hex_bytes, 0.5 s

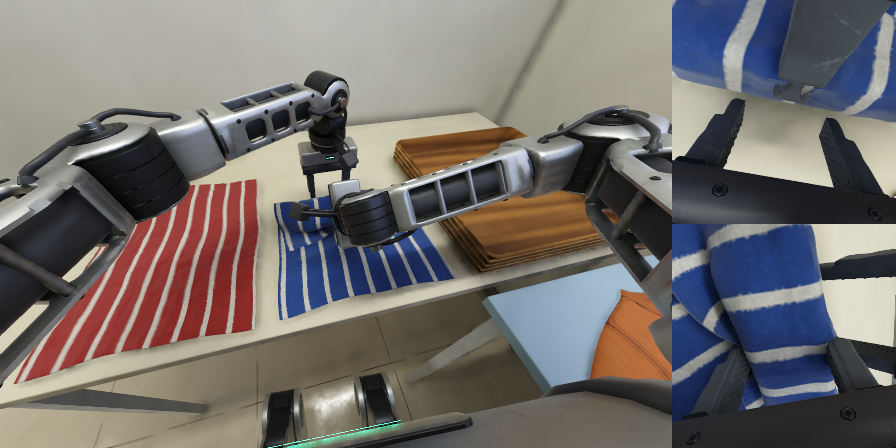R 3 347 342, -18 67 72, -16 -74 65, 59. L -17 346 405, 0 100 0, -97 0 -24, 65. Base. Head -9 49. Camera 389, 0 75 66, 100 0 0

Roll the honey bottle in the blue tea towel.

8008008008008008008CC8847FA7FD800800800694800800800800800
